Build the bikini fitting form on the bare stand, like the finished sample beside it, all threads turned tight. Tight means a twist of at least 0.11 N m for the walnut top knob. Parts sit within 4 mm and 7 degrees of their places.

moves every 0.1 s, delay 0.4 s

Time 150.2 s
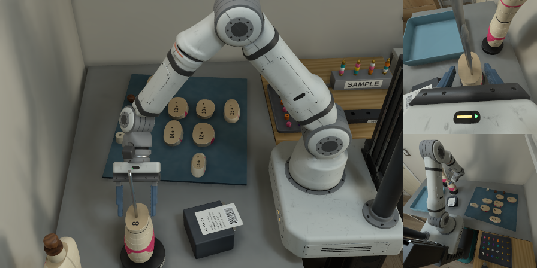C545 R457743422500568427400500500069e516632465

R498522567502501500500
R498524566502501500500
R497524566503501500500
R497522566
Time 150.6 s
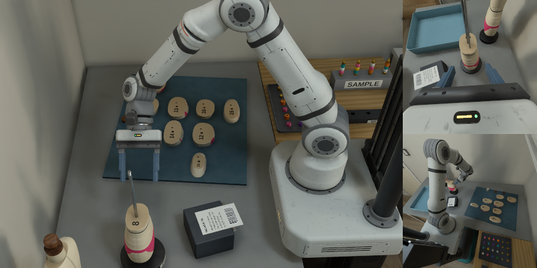C545 R457739447500569428400500501072e519631476

R497521567502501500500
R497521568502501500500
R497520568503501500500
R497519567503501500500
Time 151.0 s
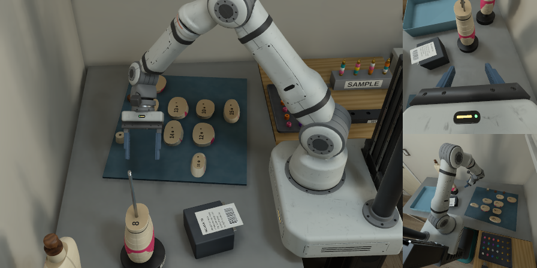C545 R456748474499571429400500502072e514638491

R497518567503501500500
R496517568
R496516568502501500500
R496515568503501500500
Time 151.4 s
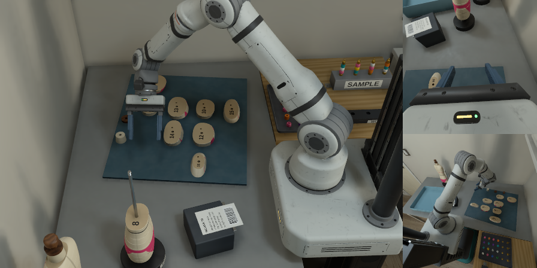C545 R454756501498573431400500503072e511649506

R496514568503501500500
R496513568503501500500
R496513566502501500500
R496517555502501500500
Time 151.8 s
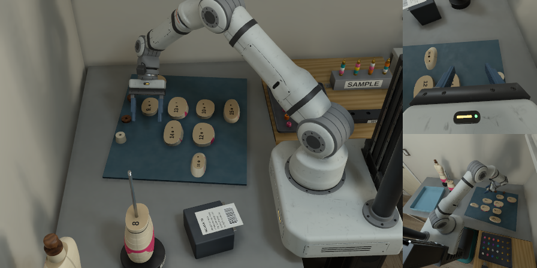C545 R453763529497574433400500504072e509662521

R497522541
R498522523
R499518509
R499510502
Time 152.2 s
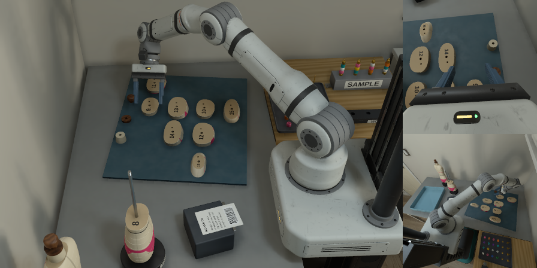C545 R451769557497577436400500506072e510681534

hold
hold
hold
hold
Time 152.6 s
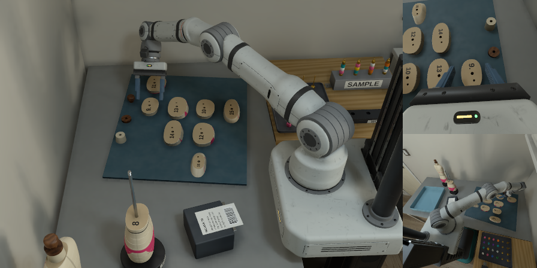C545 R451777569496577437400500506072e510699540

hold
R500509500500501500497
R499518501
R499522501
R499517501
R500510500
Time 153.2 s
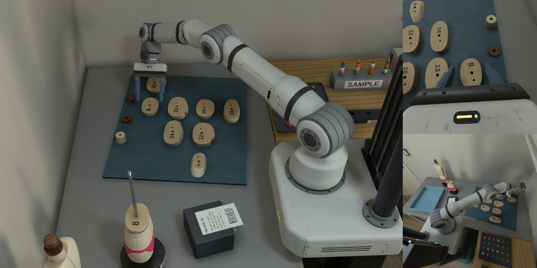C545 R451778569496577437400500506072e510700540

hold
hold
R500499500501500500479
hold
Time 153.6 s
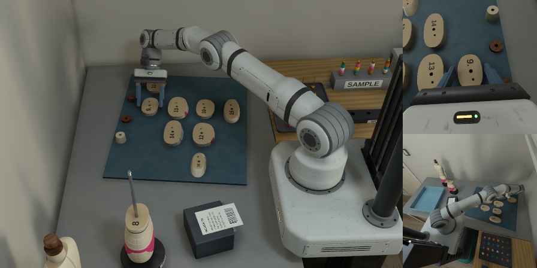C545 R450785569496577437400500507069e509706541

hold
hold
hold
hold
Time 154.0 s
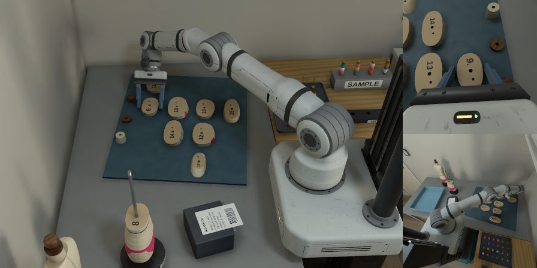C545 R450786569496578437400500507069e509707541

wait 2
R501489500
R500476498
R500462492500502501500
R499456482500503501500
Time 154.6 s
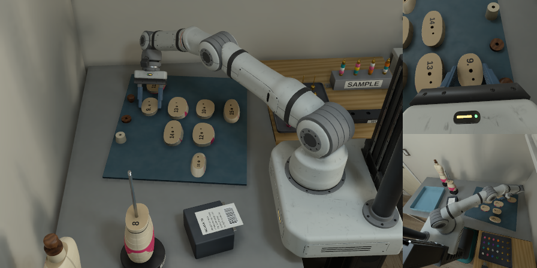C545 R450786569496578437400500507058e509706541

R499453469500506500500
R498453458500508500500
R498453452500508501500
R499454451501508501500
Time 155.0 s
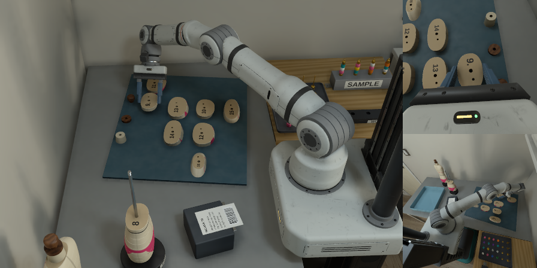C545 R450778568495578437400500508058e510698540

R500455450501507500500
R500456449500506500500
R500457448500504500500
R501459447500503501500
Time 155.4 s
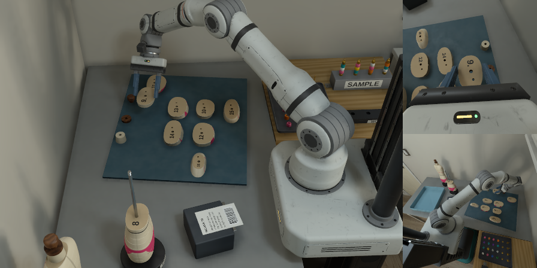C545 R449759553488578439402499518059e513669530

R501460446501502501500
R502461446
R502461445
R503463444500499500500
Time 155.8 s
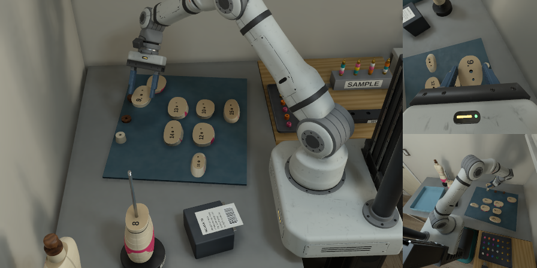C545 R449741532482579441404498526058e519646514

R503464443501498501500
R504466443501497501500
R504467442501495501500
R504468441501494500500
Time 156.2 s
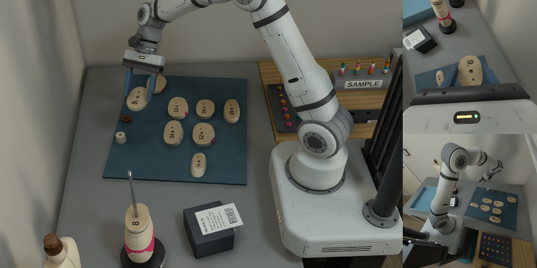C545 R450725509480579443404496528058e528632498

R505470440501493500500
R506471439500492500500
R507473439500490501500
R507475439501489501500
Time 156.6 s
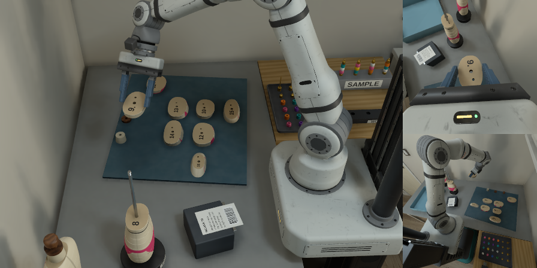C545 R452711486481580443403495524058e537623483

R506479437501490501500
R506485436500491500500
R505493438500494500500
R503501443500497500500
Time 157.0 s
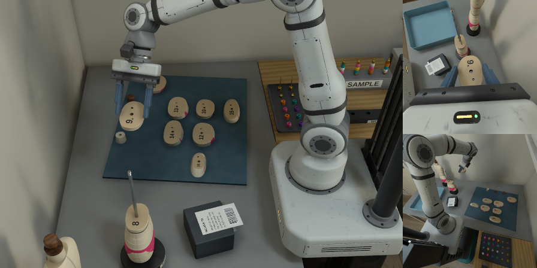C545 R454699461488581443401494513058e545618473

R502506454499499501500
R501509465
R501511478
R500511486
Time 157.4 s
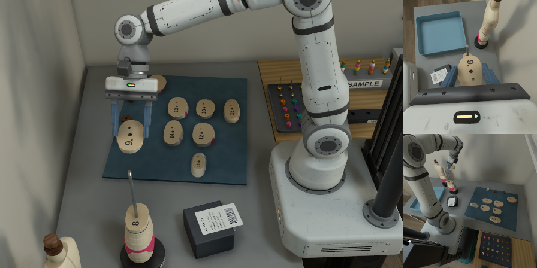C545 R457693435494582443400493501058e549617466

R500507493
hold
hold
R500502499501499499500
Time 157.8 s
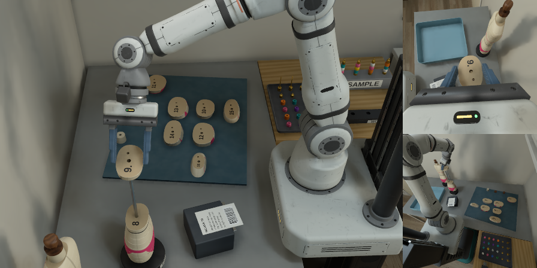C545 R458696420494582443400493500058e548617462

R500501498
R500504498
R500508499
R500510501
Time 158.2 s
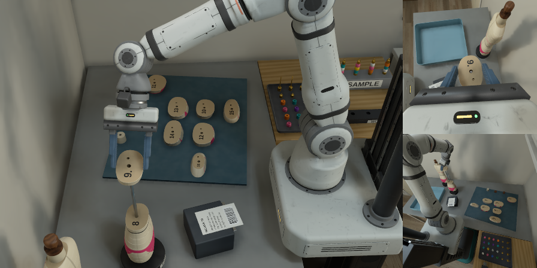C545 R458697418494581442400492500058e548617462

R500512501499500499500
R499514501496500496500
R498520501494500493500
R498525501495500494500
